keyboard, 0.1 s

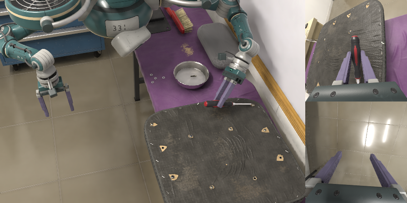R -331 1063 898, 8 99 -9, -96 5 -27, 80. L 246 1044 920, -47 64 -60, -37 47 80, 24. Camera 1170, 1 75 66, 100 -1 0

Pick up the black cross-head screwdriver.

L> d1 s5 q2 x9
